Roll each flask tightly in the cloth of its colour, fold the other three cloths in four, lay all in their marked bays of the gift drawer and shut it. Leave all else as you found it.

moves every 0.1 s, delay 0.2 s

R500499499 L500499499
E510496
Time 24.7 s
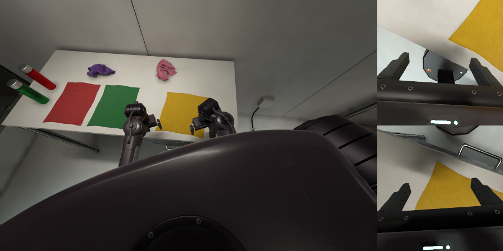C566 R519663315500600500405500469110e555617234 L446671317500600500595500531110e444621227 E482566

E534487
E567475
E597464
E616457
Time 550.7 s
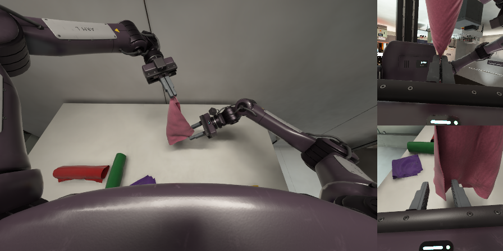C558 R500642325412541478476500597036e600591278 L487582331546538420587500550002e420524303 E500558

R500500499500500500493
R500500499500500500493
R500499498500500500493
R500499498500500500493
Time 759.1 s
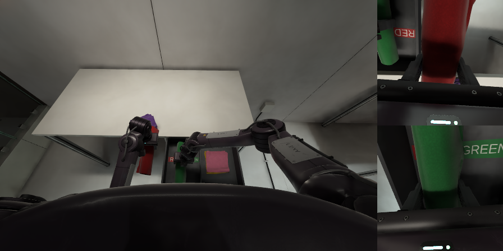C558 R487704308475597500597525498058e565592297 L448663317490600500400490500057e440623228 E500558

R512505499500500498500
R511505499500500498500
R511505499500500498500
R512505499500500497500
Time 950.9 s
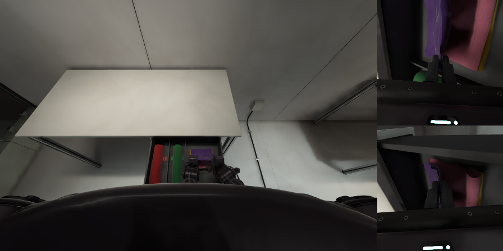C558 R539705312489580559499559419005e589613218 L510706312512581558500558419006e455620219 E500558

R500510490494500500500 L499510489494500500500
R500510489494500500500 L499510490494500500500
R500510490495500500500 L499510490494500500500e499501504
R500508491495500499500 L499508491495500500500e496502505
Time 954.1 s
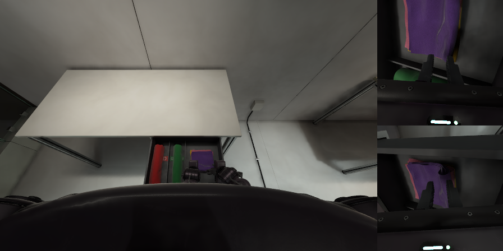C558 R539702301489590542500542409022e593609214 L510702301512590541500541409022e451620215 E500558

R499485500 L500484500
R499484500501500500500e503496495 L499485500501500500500
R499484500e503496495 L499485500
R499485500501500500500e504496497 L499485499502500500500
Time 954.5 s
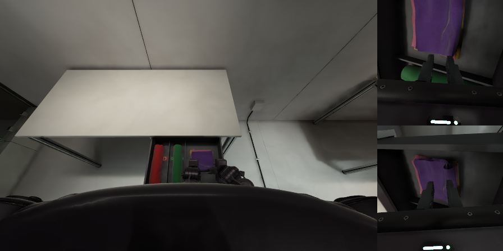C558 R539695301488590543500543410022e595607213 L510695302512590542500543409022e450619214 E500558

R499485500502500500500e505495497 L498485500
R500485500503500500500 L497485500502500500500
R500485501503500500500 L496484501503500499500
R500486501503500500500 L494485501503500500500
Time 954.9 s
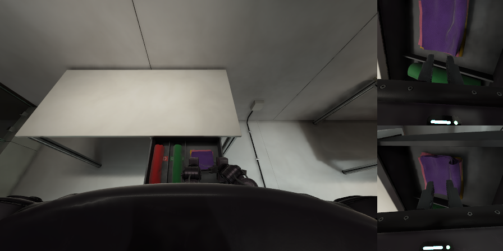C558 R539689302488589545499545411022e598605211 L510689302512589544500545410022e448619213 E500558

R501486500503500499500 L493486501503500500500
R501486501 L493486501503500500500
R502487501502500500500 L492486501503500500500e495498495
R502487501503500500500 L490487501503500500500e494498494
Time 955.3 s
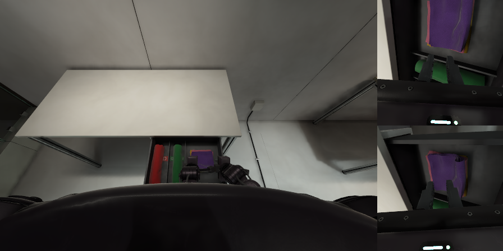C558 R540683302489587548500549413022e600603211 L507682303512587548500548413022e445619212 E500558

R503487502503500500500 L489488501
R503488502503500500500 L489488502502500500500
R503488502503500500500 L489488502503500500500
R503488501502500500500 L488489501503500500500
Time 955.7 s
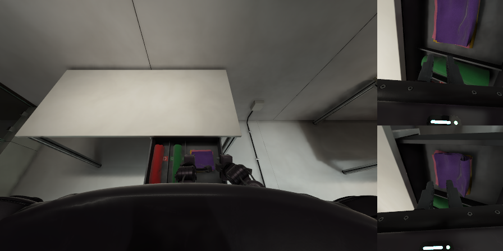C558 R541677304488585552500552415022e603600210 L504676304512585551500552414022e442618210 E500558

R502488501502500500500 L488489501502500500500
R503489502502500500500 L488490502502500500500
R503489502503500500500 L489490502502500500500
R502491501 L490492501502500500500
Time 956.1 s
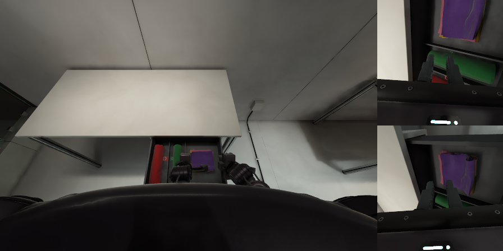C558 R543672304488583555500555416022e606597210 L499672305512583554500555416022e438617209 E500558

R502493500 L491494501502500500500
R501495500501500500500 L494495500
R500497500 L496497500
hold
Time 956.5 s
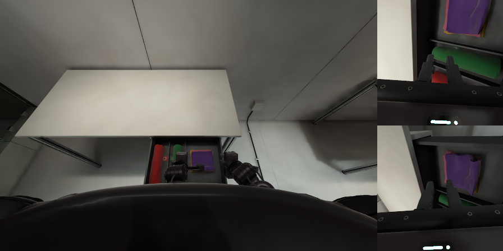C558 R544669305488582556500557418022e607595210 L495669306512582556500557418022e435617208 E500558

hold
hold
R499500500500500499493 L500500499500500500493
R498501500 L502502499
R497504500499500500500 L504504501
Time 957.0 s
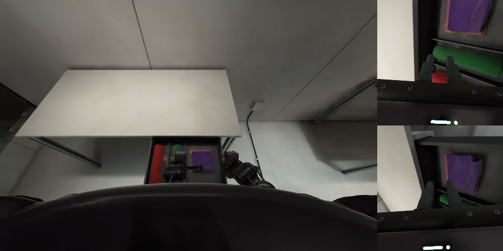C558 R545668305488581557500557418022e607596210 L495668306512582556500557418022e435617208 E500558

R496506501 L505506502499500499500
R496508502498500500494 L507508502498500499494
R495510502498500500500 L509509502498500500500
R494511503498500500500 L510510502497500500500
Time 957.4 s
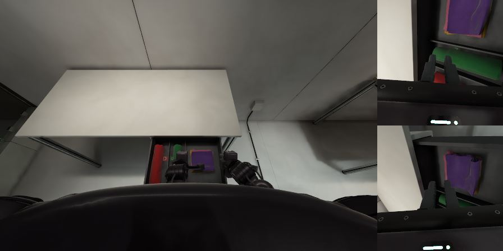C558 R543671306488582556500556417009e605598211 L497671307513582555500556417009e437618210 E500558

R494512502497500500500 L510511502497500500500
R495512502497500500500 L510512502498500500500
R495512502497500500500 L509513501497500500500
R495512501497500500503 L509512502497500500503
